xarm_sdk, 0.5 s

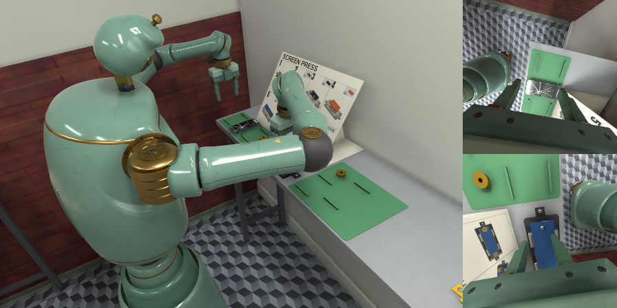R 518 -81 86, 0 2 -100, -100 -8 0, 43. L 498 326 137, 0 0 -100, 100 -1 0, 71. Base. Camera 54 -760 646, 30 77 -57, 89 -44 -13
right.set_servo_cartesian([517.9, -80.7, 86.5, -179.8, 0.9, -85.1])
right.set_gripper_position(334)
left.set_servo_cartesian([498.4, 326.3, 137.1, 179.9, -0.1, 89.2])
left.set_gripper_position(548)
base.move(0.0, 0.0, 0.0)

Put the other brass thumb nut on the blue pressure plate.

right.set_servo_cartesian([596.1, -185.8, 78.2, -180.4, 0.8, -110.8])
right.set_gripper_position(373)
left.set_servo_cartesian([498.5, 326.5, 137.1, 179.9, -0.1, 89.2])
base.move(0.0, -0.1, 0.0)
